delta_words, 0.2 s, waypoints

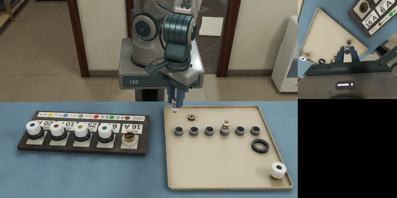R 71 546 650, 1 100 -1, -68 1 73, 21. Base. Camera 710, -1 64 77, 100 1 0

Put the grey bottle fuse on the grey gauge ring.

R left 56 near 11 ccw 8 tipleft 1 close 20 B500500500
